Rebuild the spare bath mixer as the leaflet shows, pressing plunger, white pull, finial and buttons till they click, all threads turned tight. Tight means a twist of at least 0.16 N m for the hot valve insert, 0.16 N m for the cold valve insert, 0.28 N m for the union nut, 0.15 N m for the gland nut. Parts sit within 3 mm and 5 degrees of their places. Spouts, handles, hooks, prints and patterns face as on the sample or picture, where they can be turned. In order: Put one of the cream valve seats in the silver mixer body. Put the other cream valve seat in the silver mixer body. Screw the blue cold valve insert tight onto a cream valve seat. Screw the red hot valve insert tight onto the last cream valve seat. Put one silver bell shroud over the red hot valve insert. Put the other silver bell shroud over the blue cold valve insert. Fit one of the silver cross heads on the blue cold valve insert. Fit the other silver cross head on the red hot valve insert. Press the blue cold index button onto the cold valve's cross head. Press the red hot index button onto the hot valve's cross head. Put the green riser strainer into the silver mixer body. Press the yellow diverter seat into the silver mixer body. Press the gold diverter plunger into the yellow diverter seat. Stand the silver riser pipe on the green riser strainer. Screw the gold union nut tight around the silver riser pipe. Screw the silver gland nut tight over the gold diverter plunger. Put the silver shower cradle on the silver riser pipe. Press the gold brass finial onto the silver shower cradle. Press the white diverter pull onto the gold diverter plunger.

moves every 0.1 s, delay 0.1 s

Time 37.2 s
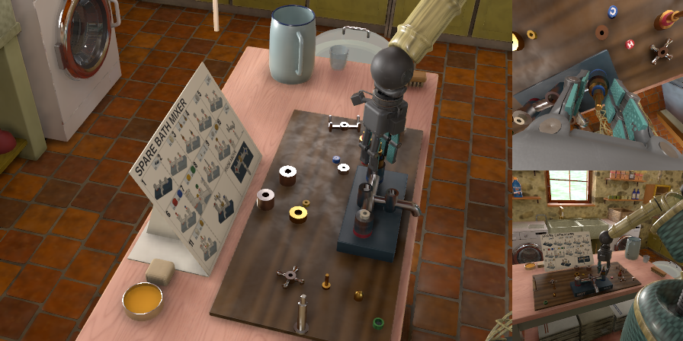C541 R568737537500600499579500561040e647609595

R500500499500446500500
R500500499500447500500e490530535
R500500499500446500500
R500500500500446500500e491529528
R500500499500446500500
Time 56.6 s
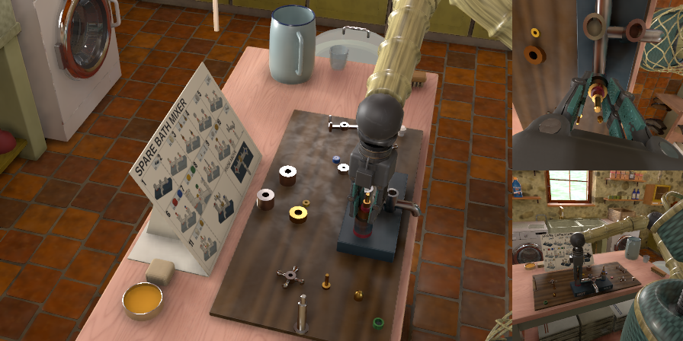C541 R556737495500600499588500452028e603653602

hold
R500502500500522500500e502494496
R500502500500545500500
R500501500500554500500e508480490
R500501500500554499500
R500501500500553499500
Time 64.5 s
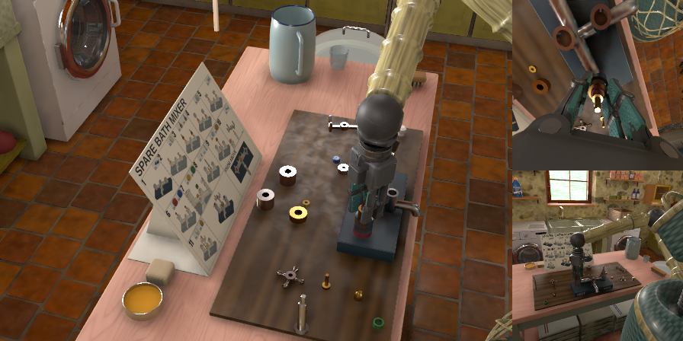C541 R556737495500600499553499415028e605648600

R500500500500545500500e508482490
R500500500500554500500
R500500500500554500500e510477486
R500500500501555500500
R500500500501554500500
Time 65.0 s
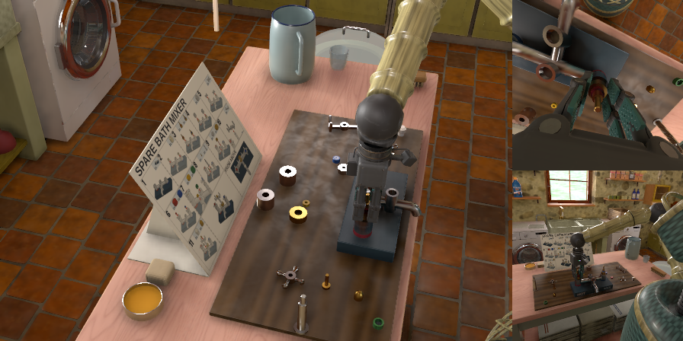C541 R556737495500600499472499404028e609640595

R500500500500553500500e513475480
R500500500500554500500
R500500500501554500500e514474475
R500500500501554500500
R500500500501554499500
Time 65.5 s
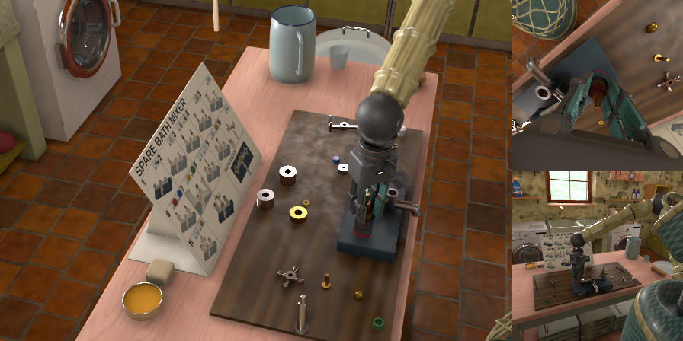C541 R556737495500600499404500472028e617626584

R500500500501554499500
R500500500501554500500e517475466
R500500500501553500500
R500500500501553500500
R500500500501554500500
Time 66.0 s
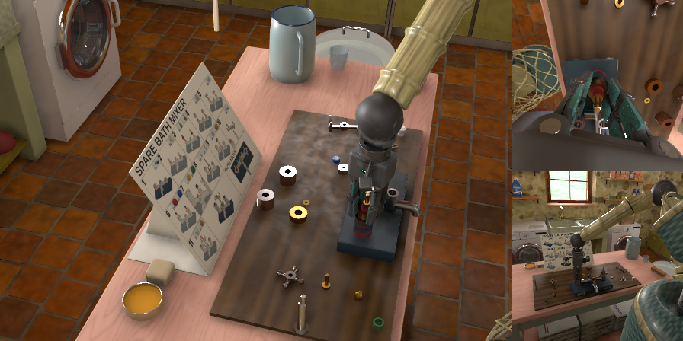C541 R556737495500600499425501566028e626612567

R501500500501553500500
R501500500501554500500e518485455
R501500500501554499500
R500500500500554499500
R500500500501553500500
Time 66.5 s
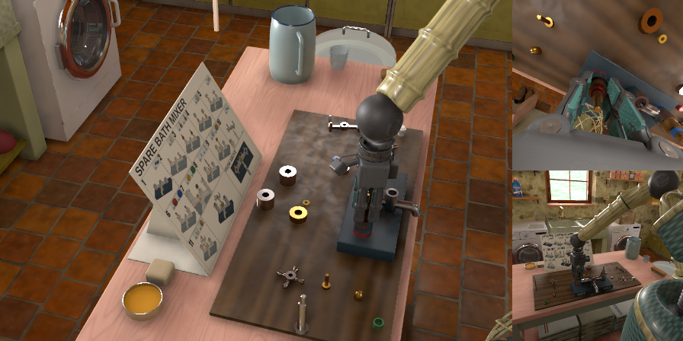C541 R556737495500600499516501599028e636603544

R501500500501553500500
R501500500501553500500
R500500500501553500500
R500500500501551500500e511503461
R500500500501547500500e506502478
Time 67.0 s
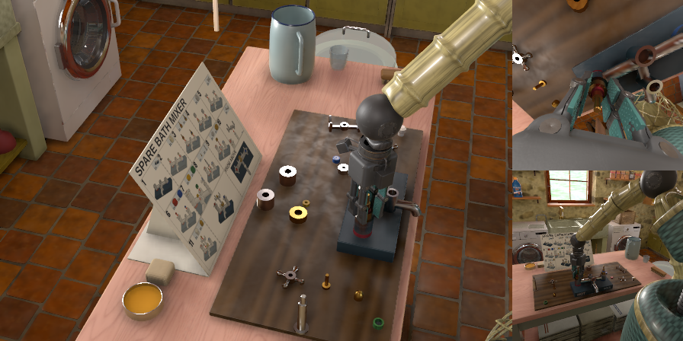C541 R556737495500600499592501540028e645601518

R500500500500532500500e502501491
R500500500500514500500
hold
hold
R500500500500499500512
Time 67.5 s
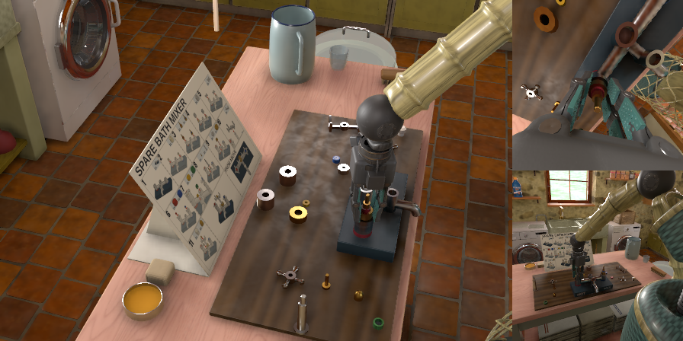C541 R556737495499600500600501503028e647602512

hold
hold
hold
R500500500500494500500
R500500500500474499500
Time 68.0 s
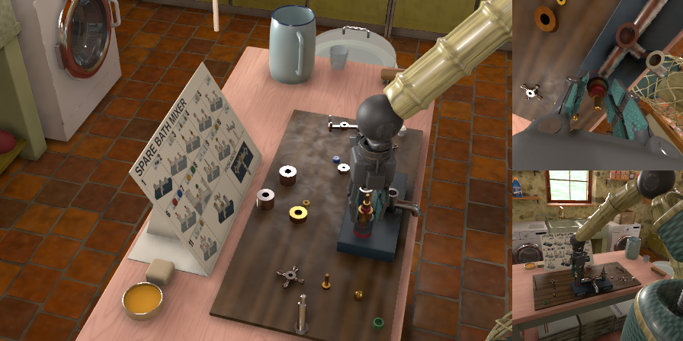C541 R556737495499600500600501504040e647602512

R500500500500455499500e486498542
R500500501500447500500
R500499500500446501500e484501550
R501499499500446500500
R500500500500446500500
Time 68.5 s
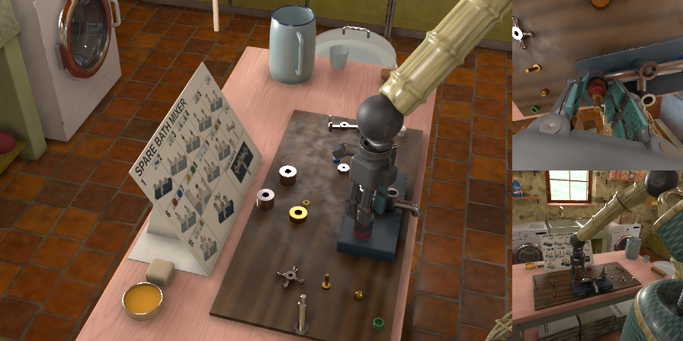C541 R556737495499600500563500578040e640601532

R500501500500446500500
R500500500500447500500e482514547
R500499500500446500500
R500500500500447499500
R500500500500446500500
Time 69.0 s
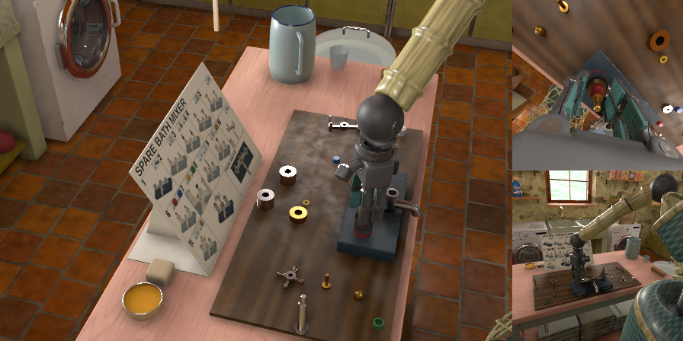C541 R556737495500600500467500594040e631607556

R500500499500447500500e481523541
R501500500500446500500
R500501500500446500500
R500501499500446500500e482527533
R501500499500447499500
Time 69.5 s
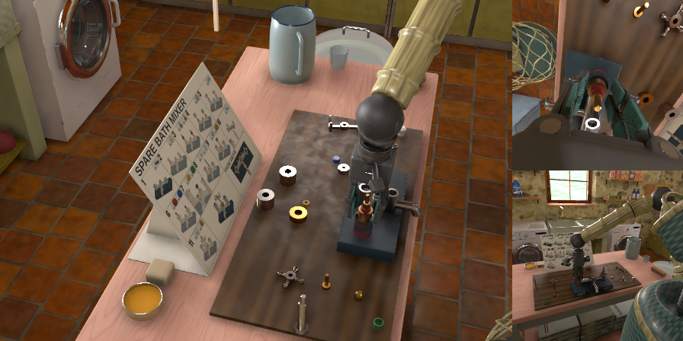C541 R556737495500600500403500523040e621619577

R500500500500447499500
R500500500500447500500e486527524
R501500499500446500500
R501501500500446500500
R500500500500446500500e487526519
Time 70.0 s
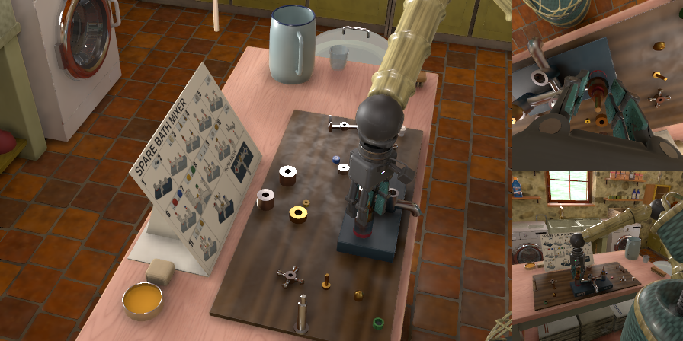C541 R556737495500600500428500430040e612634591

R500500499500446500500
R500500500500446500500
R500500500500447500500e490525513
R500500499500446500500
R500501500500453499500
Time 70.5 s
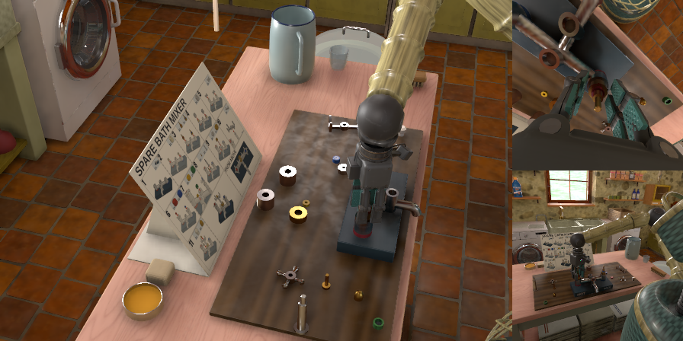C541 R556737495500600500521500402040e606647599

R500500500500473499500
R501500499500491500500e498506503
hold
hold
R500500500500501500460
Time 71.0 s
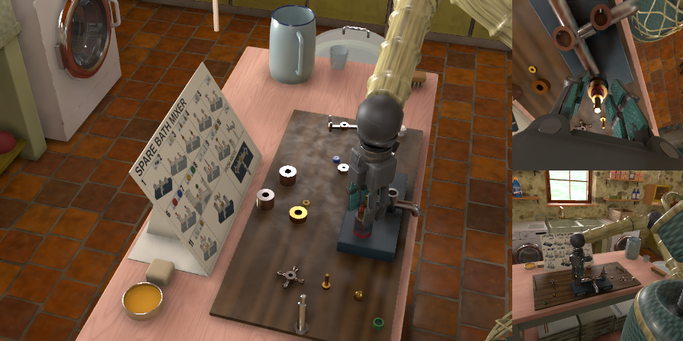C541 R556737495500600500553500415040e604653602

hold
R500500500500500500500
R500500500
hold
hold
R500500500500523500500
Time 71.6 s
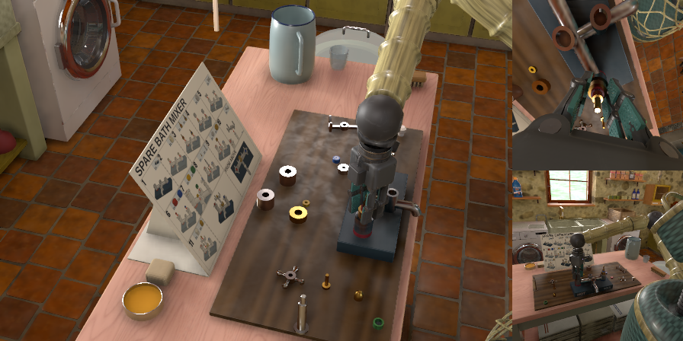C541 R556737495500600500552499415028e604653602

R500500500500546500500e507482492
R500500500500555500500
R500500500500555500500e510477488
R500500500500555500500
R500500500500555500500e511475484
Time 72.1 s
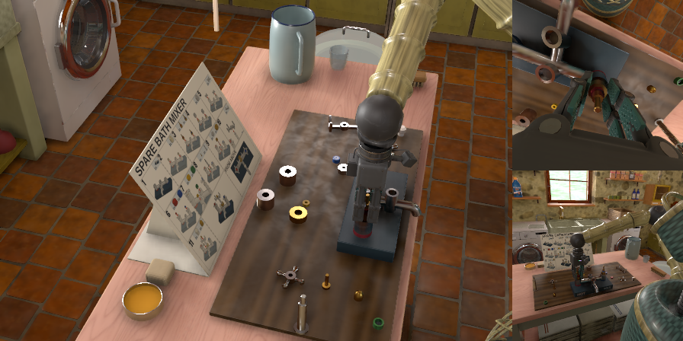C541 R556737495500600499471499404028e607644597

R500500500501555500500
R500500500501555500500e512474481
R500500500501555500500
R500500500501555500500
R500500500501555500500e515473473
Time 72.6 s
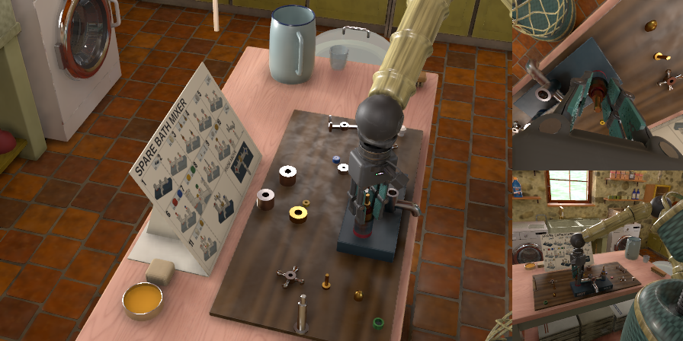C541 R556737495500600499403500474028e614630588

R500500500500555500500
R500500501500555500500
R501500500501555499500
R501500500501555499500e517476463
R501500500501555499500
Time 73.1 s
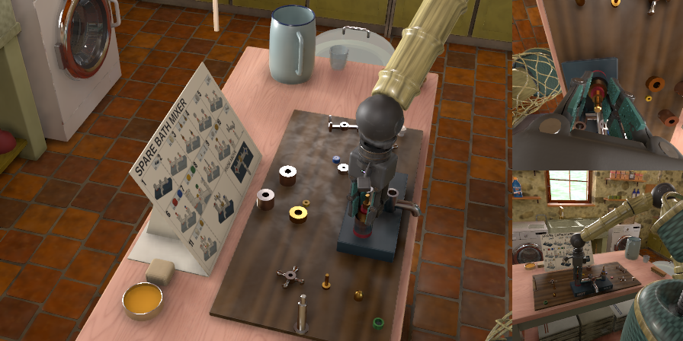C541 R556737495500600499428500569028e623615572

R501500500500555500500
R501500500500555500500
R501500500501554499500e517484456
R501500500501555499500
R501500500500555500500
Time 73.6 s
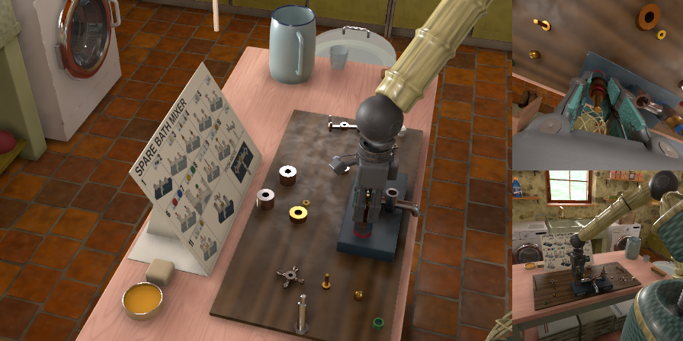C541 R556737495500600499521501598028e633605550

R501500500501555500500
R501500500501555500500e517495451
R501500500501553500500
R501500500501544500500e510500468
R500500500501534500500e504501485
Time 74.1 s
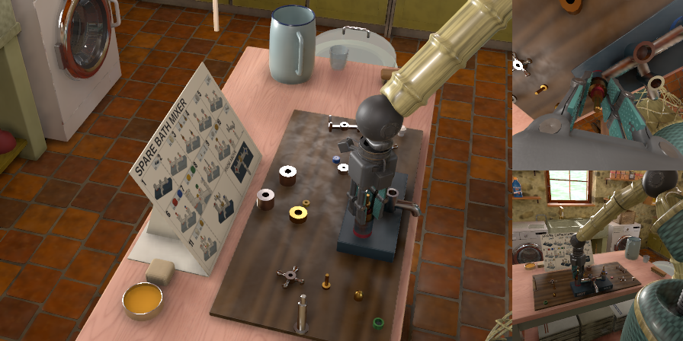C541 R556737495500600499594501534028e642601525

R500500500500525500500e501500496
R500500500500518500500e499500501
R500500500500513500500
R500500500500511500500
R500500500500510500500e501500498
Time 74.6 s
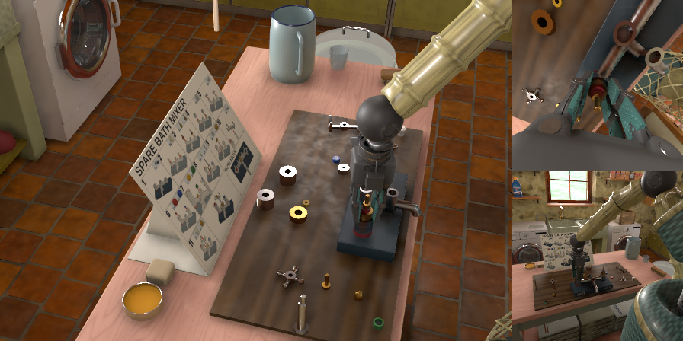C541 R556737495500600500600500496028e644601521

R500500500500509500500e499500504
R500500500500509500500e498500506
R500500500500509500500
R500500500500506500500
hold
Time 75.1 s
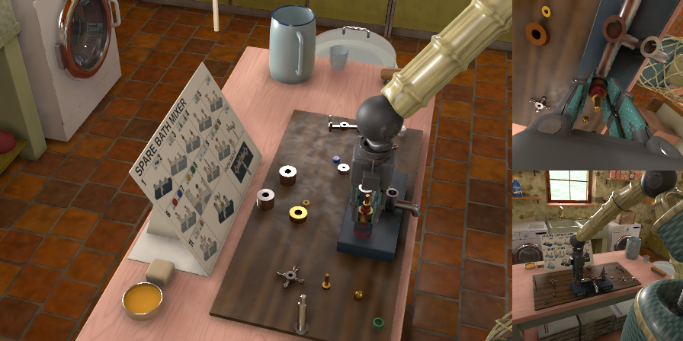C541 R556737495500600500598500480028e644601521

hold
R500500500500500500512
hold
hold
hold
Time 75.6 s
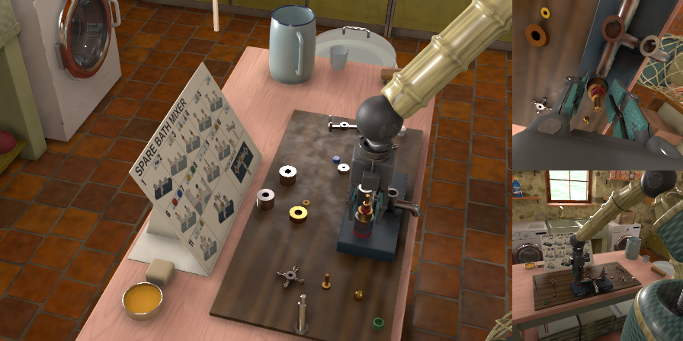C541 R556737495500600500598500479040e644601521

R500500500500490500500
R500500500500471500500
R500500500500458500500e487501540
R500500500500454500500
R500499500500454499500
